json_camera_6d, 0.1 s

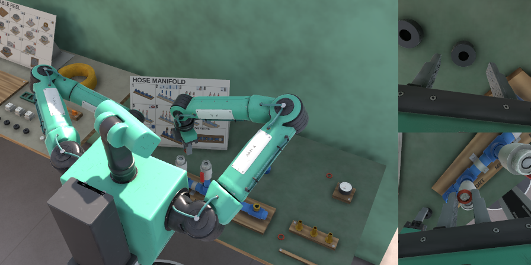R -43 60 1676, 5 69 72, 40 64 -65, 22. L -242 104 1866, 4 70 71, 100 -3 -3, 72. Base. Camera 1443, -5 -70 -71
{"right": {"position": [-0.043, 0.060, 1.676], "rotation": [0.915, -0.321, 0.245, 0.400, 0.644, -0.652], "gripper": 0.022}, "left": {"position": [-0.242, 0.104, 1.866], "rotation": [-0.002, -0.715, 0.699, 0.999, -0.028, -0.025], "gripper": 0.072}, "base": [0.000, 0.000, 0.000]}

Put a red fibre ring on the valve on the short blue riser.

{"right": {"position": [-0.053, 0.060, 1.672], "rotation": [0.915, -0.318, 0.248, 0.400, 0.644, -0.652], "gripper": 0.000}, "left": {"position": [-0.242, 0.104, 1.866], "rotation": [-0.002, -0.715, 0.699, 0.999, -0.027, -0.025], "gripper": 0.072}, "base": [0.000, 0.000, 0.000]}
